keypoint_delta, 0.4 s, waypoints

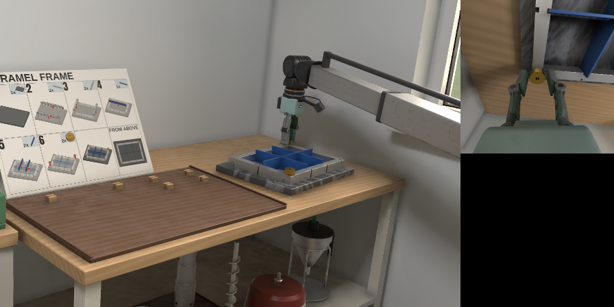R 227 455 1928, 0 100 1, -54 1 -84, 37. Base. Camera 521, 2 26 97, 100 -9 0

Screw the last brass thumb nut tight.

R500500500444500502556500497 B500500500
